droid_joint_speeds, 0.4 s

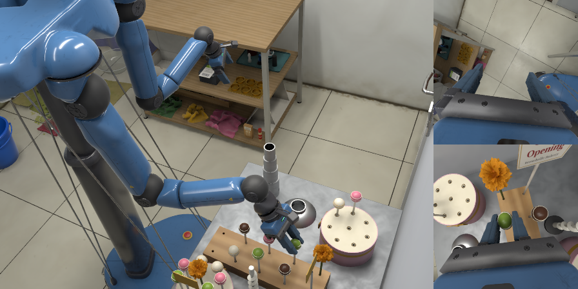R joints 6 6 100 -13 -75 -158, 574 -317 154, 48 -26 -84, -47 -88 1, 28. L joints 53 -8 121 6 -91 121, 323 499 163, 30 23 -93, -8 -96 -27, 94. Torso joints 803. Base. Camera 537 -994 1290, -14 68 -72, 99 9 -11

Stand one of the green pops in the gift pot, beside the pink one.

[-0.01, 0.11, 0.36, 0.01, -0.46, -0.10, 0.72, 0.00, 0.00, 0.00, 0.00, 0.00, 0.00, 0.00, 0.000, 0.000, 0.000, 0.000]
